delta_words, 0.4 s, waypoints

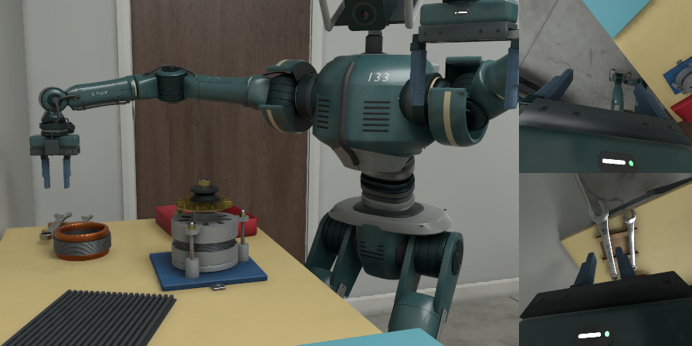R -507 265 1397, -1 100 0, 99 1 14, 36. L 266 25 749, 0 100 0, -78 0 62, 110. Base. Camera 381, 0 17 99, 100 -1 0

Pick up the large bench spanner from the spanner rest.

R right 2 down 95 near 20 tipaway 0 L right 0 B500500500
